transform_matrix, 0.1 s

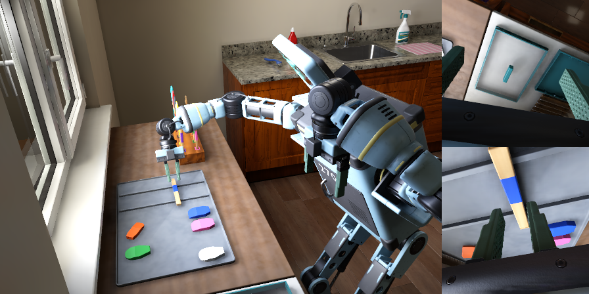R 561 -439 65, 8 47 -88, -99 17 0, 27. L 353 238 385, 0 0 -100, 0 100 0, 110. Base. Camera 856 883 903, -32 -83 -47, -92 38 -6
right matrix: -0.149 -0.986 0.077 0.561 -0.869 0.167 0.466 -0.439 -0.472 0.003 -0.881 0.065; gripper: 0.027
left matrix: -1.000 0.000 0.001 0.353 0.000 1.000 0.001 0.238 -0.001 0.001 -1.000 0.385; gripper: 0.110
base: 0.000 0.000 0.000

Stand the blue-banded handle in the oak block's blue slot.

right matrix: -0.147 -0.986 0.078 0.562 -0.869 0.167 0.465 -0.435 -0.472 0.001 -0.882 0.061
